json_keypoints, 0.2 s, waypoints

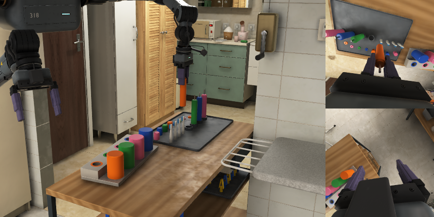R 507 -302 294, 44 -10 -89, -15 -99 3, 94. L 373 453 244, 0 0 -100, 29 -96 0, 27. Camera 1459 -793 619, -67 69 -29, 72 70 1
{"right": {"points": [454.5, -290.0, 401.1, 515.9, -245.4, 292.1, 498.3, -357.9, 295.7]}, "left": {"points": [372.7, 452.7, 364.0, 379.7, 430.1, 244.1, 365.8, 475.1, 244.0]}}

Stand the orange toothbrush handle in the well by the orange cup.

{"right": {"points": [454.5, -290.2, 401.3, 515.7, -245.3, 292.3, 498.4, -358.0, 295.9]}, "left": {"points": [379.4, 403.1, 384.0, 382.1, 393.2, 264.0, 376.4, 412.9, 264.1]}}
